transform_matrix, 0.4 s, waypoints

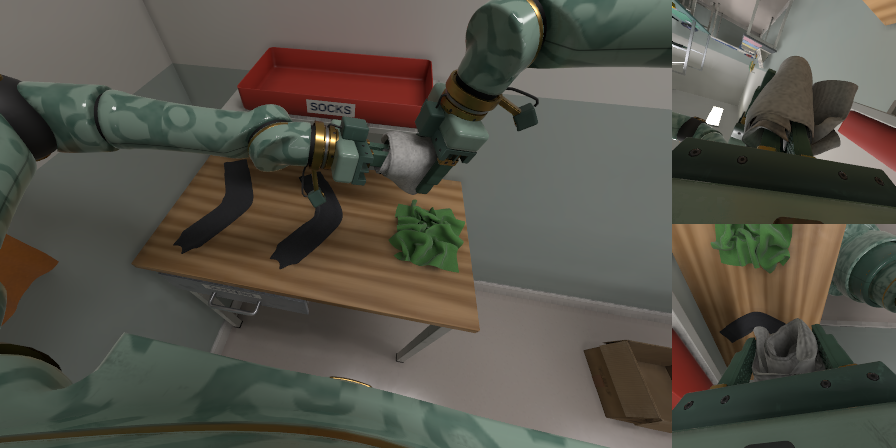R 472 -60 1129, 2 22 -98, -96 -26 -8, 70. L 456 -30 1160, 27 -94 -22, 94 31 -17, 9. Base. Head 11 54. Camera 116 14 1434, 57 12 -81, 20 -98 0
right matrix: 0.267 -0.964 0.021 0.472 -0.942 -0.256 0.218 -0.060 -0.204 -0.078 -0.976 1.129; gripper: 0.070
left matrix: -0.225 0.937 0.266 0.456 0.166 0.305 -0.938 -0.030 -0.960 -0.167 -0.224 1.160; gripper: 0.009
base: 0.000 0.000 0.000
head: 0.199 0.949

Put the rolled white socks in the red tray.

right matrix: 0.267 -0.963 0.025 0.473 -0.942 -0.256 0.218 -0.060 -0.203 -0.081 -0.976 1.129; gripper: 0.060
left matrix: -0.221 0.938 0.266 0.456 0.166 0.305 -0.938 -0.030 -0.961 -0.163 -0.223 1.160; gripper: 0.010
